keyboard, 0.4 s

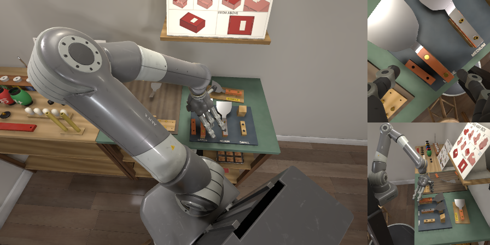R 86 670 488, 15 99 7, 60 -3 -80, 111, tips 0 -68 176, 30 125 157, 0 66 178, -30 124 157. Base. Head -40 56. Camera 771, 0 83 56, 100 0 0

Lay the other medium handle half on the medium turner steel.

> a31 f2 s2 i1 e15 l2
